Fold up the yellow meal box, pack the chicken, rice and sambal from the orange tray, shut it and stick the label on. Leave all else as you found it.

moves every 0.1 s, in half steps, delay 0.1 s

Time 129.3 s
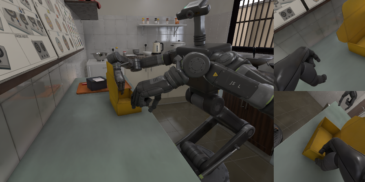C519 R474576470499600503532503405000t516541623i517556624m507545563r490543556l478541551e496548557 L503555374476595521597524503028t514483624i515423625m507456574r490459566l479461560e609547348

B504489500
hold
hold
hold
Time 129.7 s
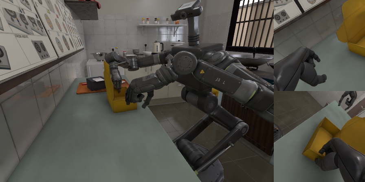C519 R470576476499600503531503405000t516541623i517556624m507545563r490543556l478541551e492548563 L500555379476595521597524503028t514483624i515423625m507456574r490459566l479461560e605547353

hold
hold
hold
hold
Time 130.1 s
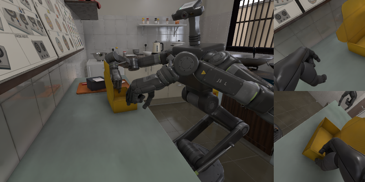C519 R470576476499600503531504405000t516541623i517556624m507545563r490543556l478541551e492548563 L500555379476595521597524503028t514483624i515423625m507456574r490459566l479461560e605547353

hold
Rt502511496i501490496
Rt500501500i500499500
Rt500499500i500501500
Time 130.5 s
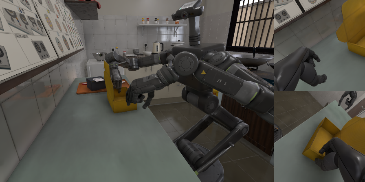C519 R470576476499600503531504405000t516540623i517557624m507545563r490543556l478541551e492548563 L500555379476595521597524503028t514483624i515423625m507456574r490459566l479461560e605547353

Rt500498500i500501500
Ri500502500
Rt500498500i500502500
Rt500490500i500509500m500499503r500498502l501499502
